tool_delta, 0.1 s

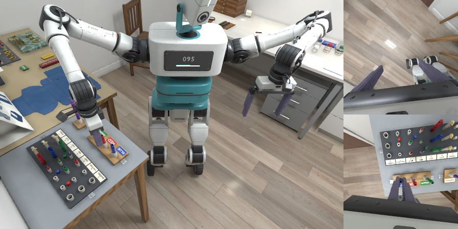R -271 685 517, 0 100 -1, -54 0 84, 11. L 388 590 610, 0 100 0, -100 0 -5, 128. Base. Camera 831, 3 71 70, 100 -4 0

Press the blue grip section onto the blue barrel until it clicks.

R464498499500499500489 L500500500 B500500500
